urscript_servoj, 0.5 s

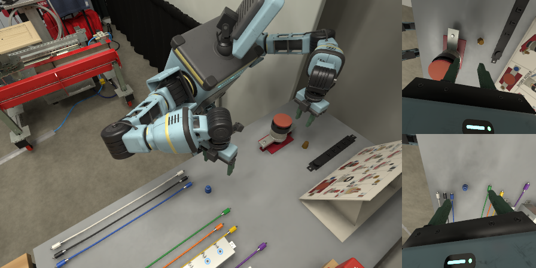R joints 154 68 -101 117 -70 102 131, 419 -343 181, 0 0 -100, 99 14 0, 86. L joints 137 20 -90 89 106 -96 -30, 512 60 165, 0 0 -100, 98 -18 0, 42. Torso joints 358. Base. Camera 718 -681 884, -48 43 -77, 70 72 -4
servoj([2.6817, 1.1917, -1.7680, 2.0352, -1.2278, 1.7797, 2.2878]) # right
rq_move(55) # right
servoj([2.3996, 0.3478, -1.5677, 1.5579, 1.8492, -1.6753, -0.5248]) # left
rq_move(157) # left
set_torso([0.358])
set_base([0.000, 0.000, 0.0000])

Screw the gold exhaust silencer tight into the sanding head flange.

servoj([2.6824, 1.1915, -1.7676, 2.0350, -1.2270, 1.7805, 2.2880]) # right
servoj([2.3306, 0.3674, -1.6996, 1.4921, 1.7820, -1.5423, 0.2840]) # left
set_base([0.000, 0.000, -0.0002])
